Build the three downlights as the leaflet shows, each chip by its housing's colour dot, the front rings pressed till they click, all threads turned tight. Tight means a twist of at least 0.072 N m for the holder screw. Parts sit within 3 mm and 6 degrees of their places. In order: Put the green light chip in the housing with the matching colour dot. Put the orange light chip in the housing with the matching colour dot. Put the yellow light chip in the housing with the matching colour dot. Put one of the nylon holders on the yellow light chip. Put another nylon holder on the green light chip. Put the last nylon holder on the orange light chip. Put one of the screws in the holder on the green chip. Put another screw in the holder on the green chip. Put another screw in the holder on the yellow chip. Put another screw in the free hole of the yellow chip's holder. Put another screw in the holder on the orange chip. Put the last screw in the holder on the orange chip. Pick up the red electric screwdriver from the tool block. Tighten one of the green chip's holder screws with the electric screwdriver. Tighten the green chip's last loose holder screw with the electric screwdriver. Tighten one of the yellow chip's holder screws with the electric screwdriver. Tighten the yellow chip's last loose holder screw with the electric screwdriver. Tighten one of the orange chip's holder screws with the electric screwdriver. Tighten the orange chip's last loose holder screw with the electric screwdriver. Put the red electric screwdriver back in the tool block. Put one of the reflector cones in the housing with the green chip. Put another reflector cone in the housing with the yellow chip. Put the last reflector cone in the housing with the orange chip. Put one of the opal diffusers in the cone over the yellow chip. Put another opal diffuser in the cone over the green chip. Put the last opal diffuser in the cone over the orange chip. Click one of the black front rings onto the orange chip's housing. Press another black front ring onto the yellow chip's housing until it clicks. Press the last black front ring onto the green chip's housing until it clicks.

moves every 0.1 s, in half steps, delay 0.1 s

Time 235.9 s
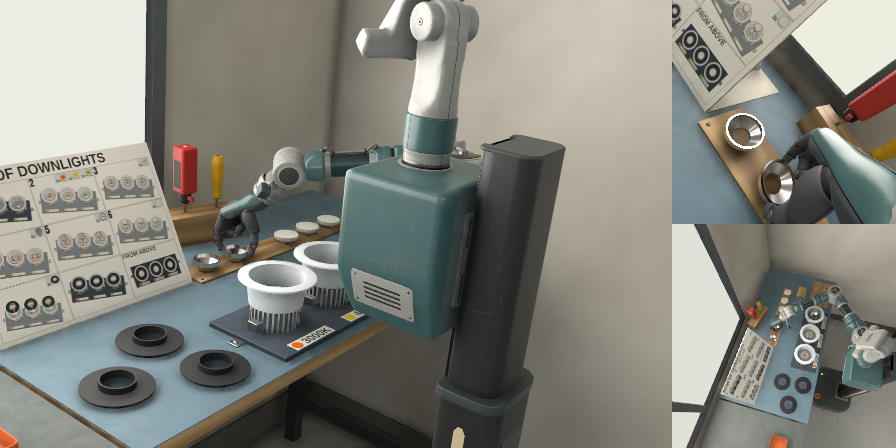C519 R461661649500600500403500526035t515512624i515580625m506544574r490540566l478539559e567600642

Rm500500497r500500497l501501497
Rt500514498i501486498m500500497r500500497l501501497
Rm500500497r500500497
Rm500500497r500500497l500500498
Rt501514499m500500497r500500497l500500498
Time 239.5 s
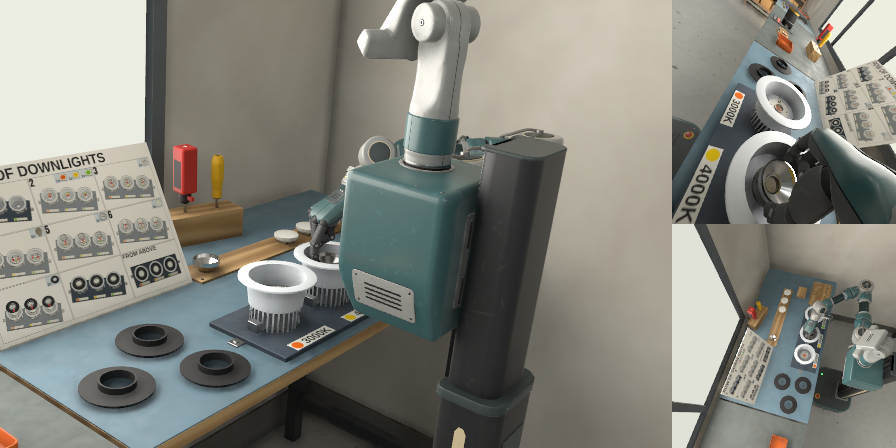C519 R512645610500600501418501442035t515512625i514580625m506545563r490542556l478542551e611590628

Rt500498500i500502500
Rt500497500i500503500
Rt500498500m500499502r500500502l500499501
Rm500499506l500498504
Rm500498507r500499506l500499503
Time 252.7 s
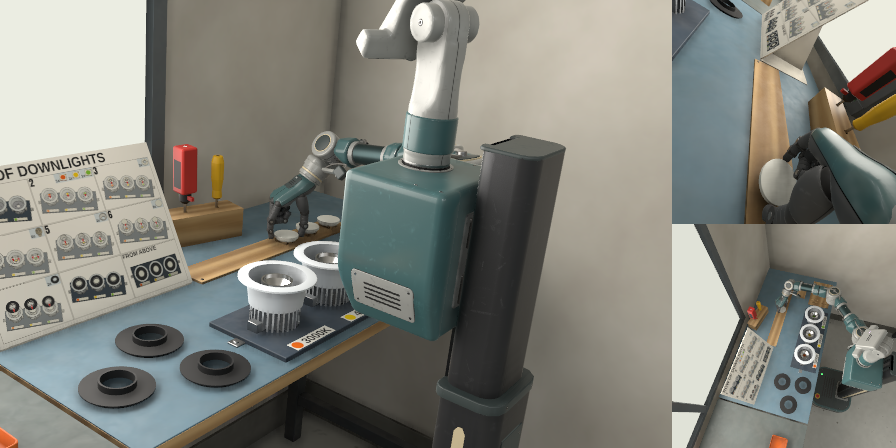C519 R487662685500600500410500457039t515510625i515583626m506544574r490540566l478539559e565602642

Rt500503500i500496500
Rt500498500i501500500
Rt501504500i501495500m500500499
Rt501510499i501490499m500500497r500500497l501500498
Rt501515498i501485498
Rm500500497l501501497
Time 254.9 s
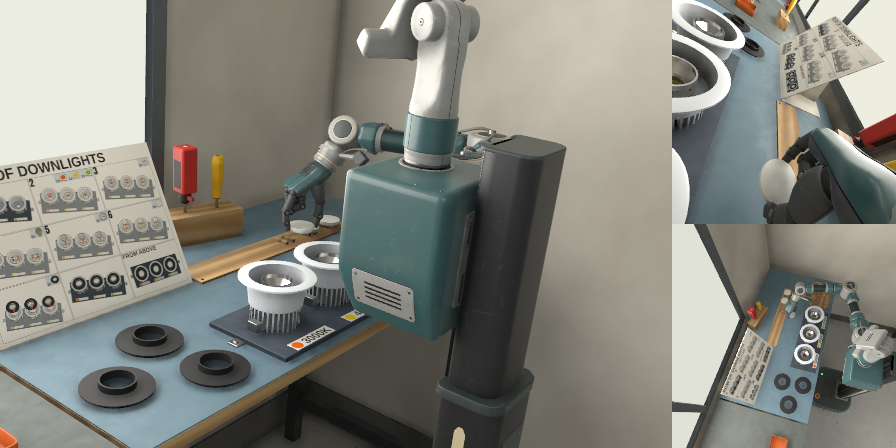C519 R497645654500600501413501451035t515512625i515579626m506545563r490543556l478542551e593593637

R535460400498494499500
R532460400498494499500
R532460400500492500500
R532462400500492500500
R533464399498492499500
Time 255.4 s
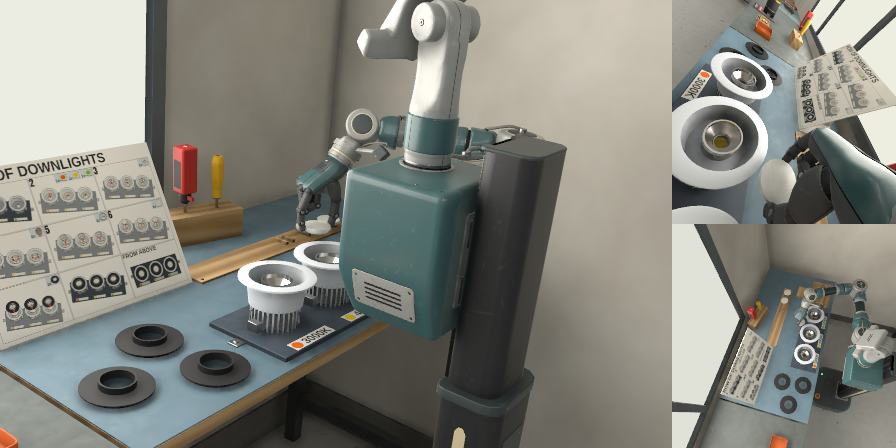C519 R505636632500600501415501447035t515512625i515579626m506545563r490543556l478542551e603591633

R531482406498494499500
R524510421498494499500
R516536447
R509548470
R504542489
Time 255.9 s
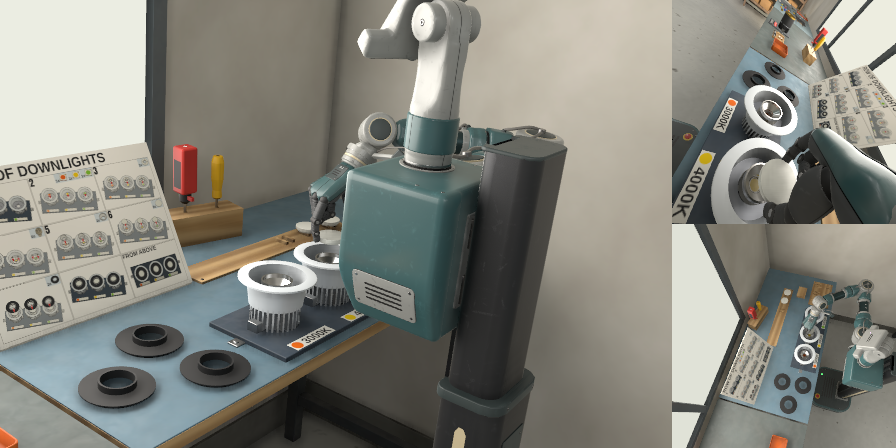C519 R512637611501600501418501442035t515512625i515579626m506545563r490543556l478542551e610590629

hold
hold
R499498497
hold
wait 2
R499506497
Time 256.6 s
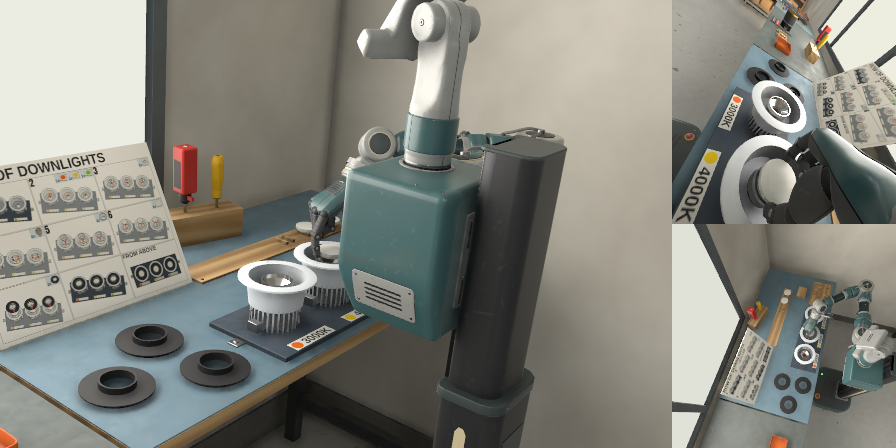C519 R512641610501600500418501442035t515512625i515579626m506545563r490543556l478542551e611590628

R499514497
R499516497
R499512497t501512499i501489499
Rt500504500i500496500
Rt500499500i500501500
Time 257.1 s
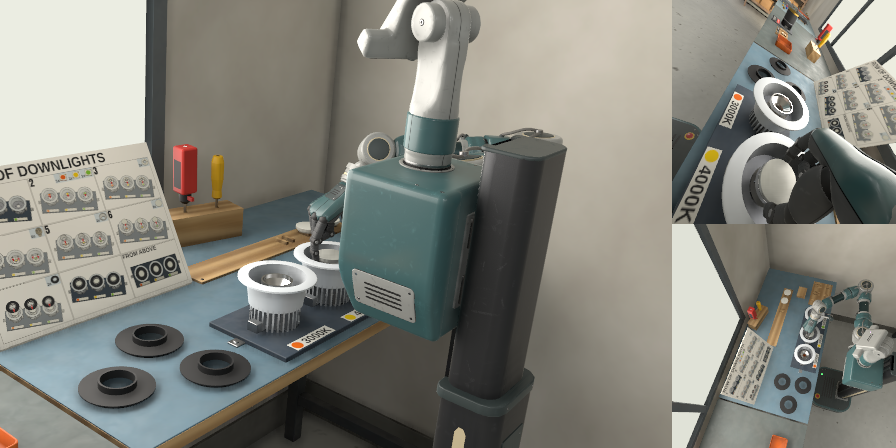C519 R512644610501600500418501442035t515512625i515579626m506545563r490543556l478542551e610590629

Rt500499500i500501500
Rt500498500i500502500
Rt500498500i500502500
Rt500497500i500502500
Rt500499500i500503500m500499502r500499502l500499501
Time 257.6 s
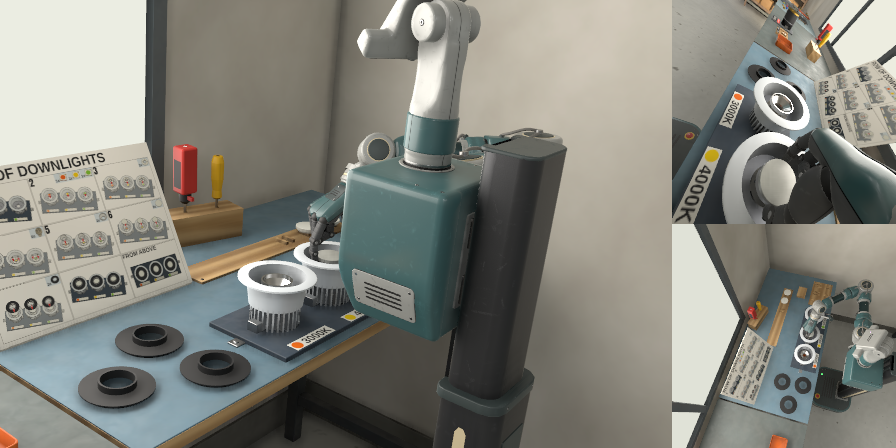C519 R512644610501600500418501442040t515509625i515582626m506545563r490543556l478542551e610590629

Ri500502500m500499506r500498504l500498504
Rt500501500r500497505l501497504
Rm500500506r500499506l501498505
Rm500500506l500500503
Rr500500504l500500503
Rl500500503
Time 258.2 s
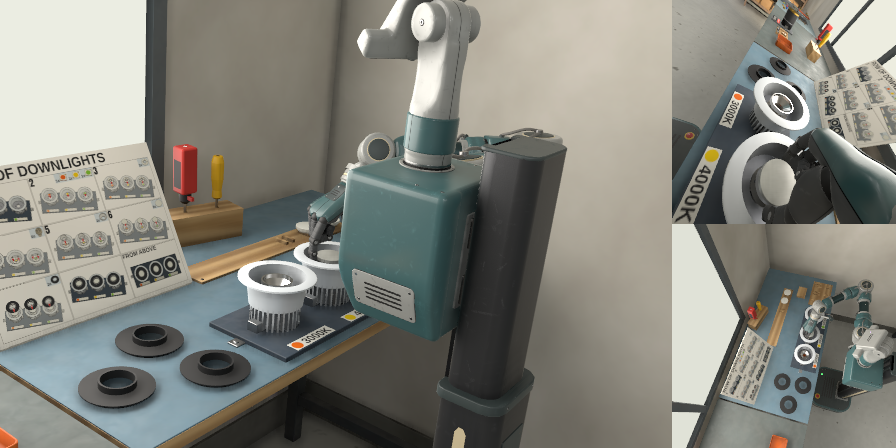C519 R512644610501600500418501442040t515509625i515584626m506543572r490541563l478539557e610590629

R499484497r500500502l501500502
R499454497r500500502
R490446520502508501500t500498500i500502500l500500501
R472468558502520501500
R459498592500530500500t500499500
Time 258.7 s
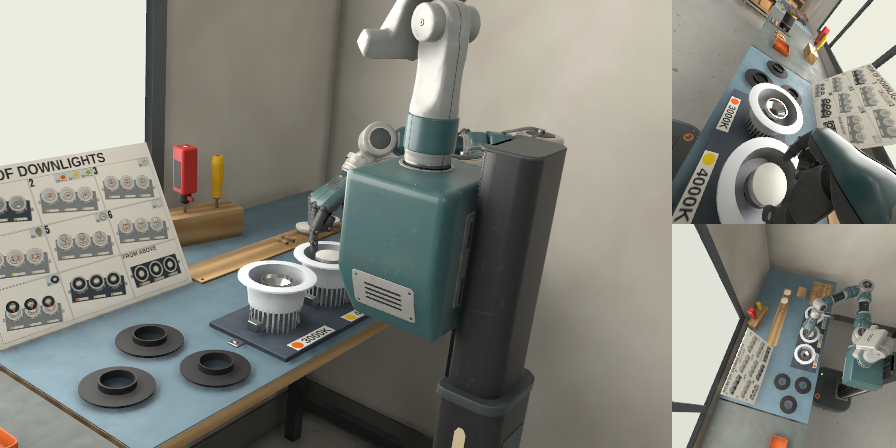C519 R510636613500600501416501445041t515508625i515585626m506543574r490540566l479539559e609590629

R459514606500534500500
R472518609500536500500
R485520610502538501500
R498520611502538501500
R509522613502538501500
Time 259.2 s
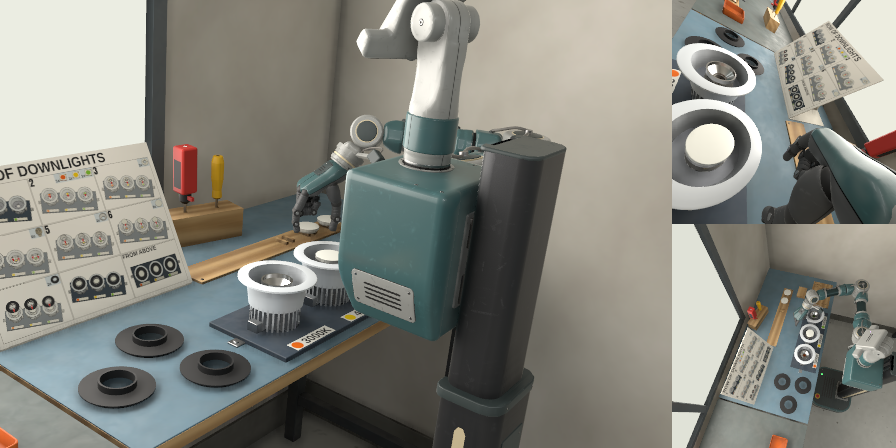C519 R503639637501600500405501469042t515507625i515586626m506543574r490540566l478539560e605591632

R513522613502538501500
R513520613503538499500
R513520613503536499500e485500510
R513520613502536501500e480500514
R513520613502538501500e474504512
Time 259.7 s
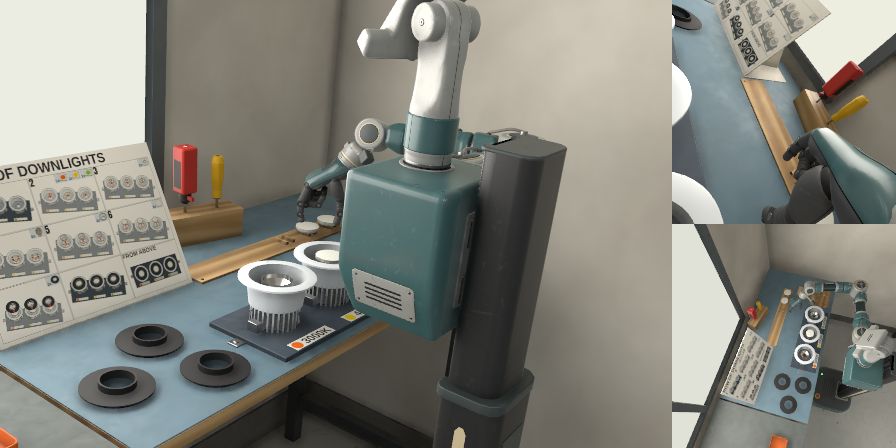C519 R506645667501600500400501502042t515507625i515586626m506543574r490540566l478539560e603592633

R514520612502538501500e470508515
R513520610502538501500
R512518612502538501500
R512518612503538499500
R513520613503538499500
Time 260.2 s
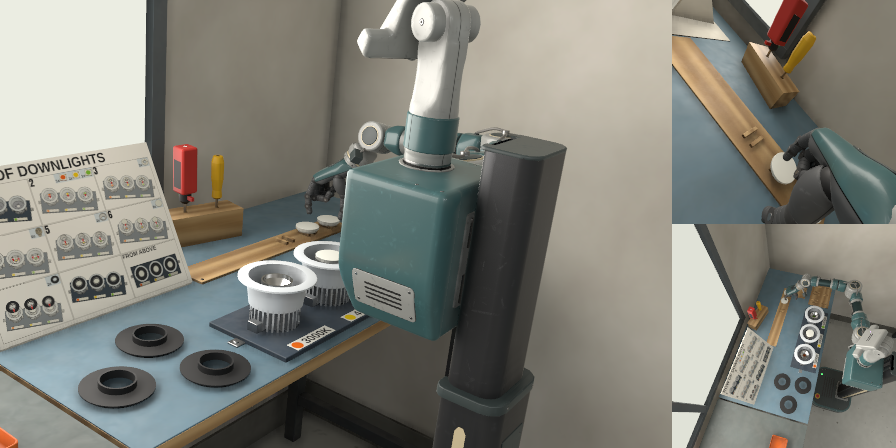C519 R509651699500600499407500537042t515507625i515586626m506543574r490540566l478539560e592595638

R513522599503532499500
R508524575502526501500
R504520544502516501500
R501510517
hold
